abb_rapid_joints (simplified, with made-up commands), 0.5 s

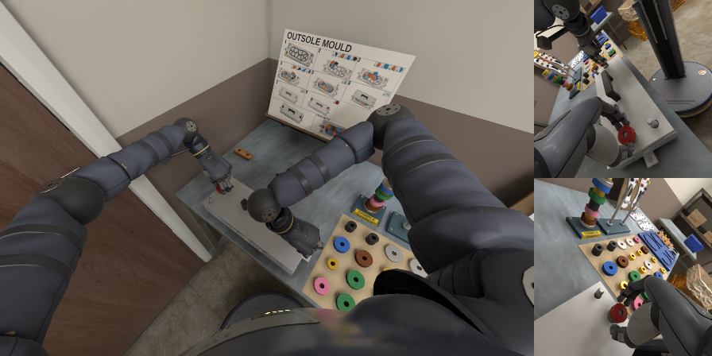R joints 84 25 -115 125 94 -99 -138, 281 -159 86, 1 0 -100, -48 -88 -1, 39, tips 15 20 124, 24 73 125, 6 74 125, -10 40 66, -22 39 60. L joints 73 15 -85 55 112 -88 -103, 537 50 84, 0 -1 -100, 77 64 0, 26, tips 15 -27 124, 24 -68 126, 6 -68 125, -10 -42 56, -22 -42 51. Torso joints 726. Base. Head -14 52. Camera 124 -18 630, 60 -15 -79, -25 -97 0
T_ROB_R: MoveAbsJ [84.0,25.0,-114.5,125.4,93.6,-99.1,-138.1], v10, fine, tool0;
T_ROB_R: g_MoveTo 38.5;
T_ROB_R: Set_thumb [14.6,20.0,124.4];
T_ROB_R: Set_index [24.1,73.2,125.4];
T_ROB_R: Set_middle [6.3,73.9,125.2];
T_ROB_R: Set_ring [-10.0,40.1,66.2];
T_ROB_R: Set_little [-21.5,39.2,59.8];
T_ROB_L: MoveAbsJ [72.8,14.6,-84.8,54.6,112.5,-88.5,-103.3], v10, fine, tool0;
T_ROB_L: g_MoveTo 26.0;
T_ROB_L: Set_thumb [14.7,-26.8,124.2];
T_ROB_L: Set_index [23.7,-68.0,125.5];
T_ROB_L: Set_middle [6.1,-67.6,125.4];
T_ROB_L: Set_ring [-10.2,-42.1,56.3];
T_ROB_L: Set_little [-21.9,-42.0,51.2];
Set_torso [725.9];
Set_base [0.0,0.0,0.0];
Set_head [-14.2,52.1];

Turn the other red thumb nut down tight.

T_ROB_R: MoveAbsJ [89.3,16.7,-123.6,133.0,81.8,-99.5,-153.4], v80, fine, tool0;
T_ROB_R: g_MoveTo 38.3;
T_ROB_R: Set_thumb [14.7,20.1,124.4];
T_ROB_R: Set_index [24.1,73.3,125.5];
T_ROB_R: Set_middle [6.3,74.0,125.2];
T_ROB_R: Set_ring [-10.1,40.2,65.8];
T_ROB_R: Set_little [-21.1,39.3,59.1];
T_ROB_L: MoveAbsJ [75.7,1.2,-90.3,38.4,106.2,-106.2,-136.9], v150, fine, tool0;
T_ROB_L: g_MoveTo 11.5;
T_ROB_L: Set_thumb [16.2,-37.3,121.9];
T_ROB_L: Set_index [22.6,-61.6,123.8];
T_ROB_L: Set_middle [6.1,-62.3,123.7];
T_ROB_L: Set_ring [-10.5,-41.9,56.5];
T_ROB_L: Set_little [-21.4,-41.9,51.1];
Set_head [-14.1,52.0];
